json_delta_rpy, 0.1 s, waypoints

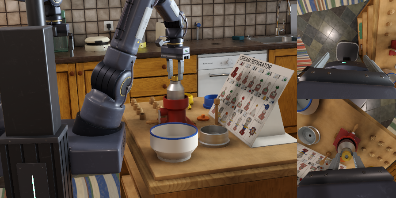R 351 -425 1006, 0 0 -100, 66 75 0, 41. L 374 50 1107, 0 0 -100, 0 -100 0, 110. Base. Camera -1197 -342 1328, 97 2 -26, 1 -100 -4

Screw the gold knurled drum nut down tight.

{"right": {"position": {"x": 0.4, "y": -0.1, "z": -0.6}, "rotation": {"roll": 0.0, "pitch": 0.1, "yaw": 2.6}, "grip": 0.20}, "left": {"position": {"x": -0.1, "y": -0.8, "z": 0.1}, "rotation": {"roll": 0.0, "pitch": -0.1, "yaw": 0.0}}, "base": {"forward": -0.4, "left": -0.7, "turn_left": 0.1}}
